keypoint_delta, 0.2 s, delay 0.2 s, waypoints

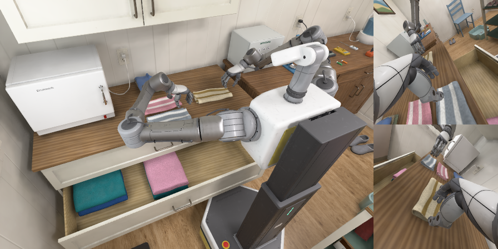R 311 850 1226, -13 99 -4, -94 -14 -30, 49, tips 13 18 134, 24 83 135, 7 83 135, -11 84 131. L 7 818 984, 12 99 6, -85 14 -51, 48, tips 13 -19 134, 25 -83 136, 6 -83 136, -11 -83 132. Base. Camera 1375, 2 71 71, 100 -3 0

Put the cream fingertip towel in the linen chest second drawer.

R499510501495500500503501505t500500501i500500501 L529502563498501501507499503t500500500i500500500m500500500r500500500 B500500500
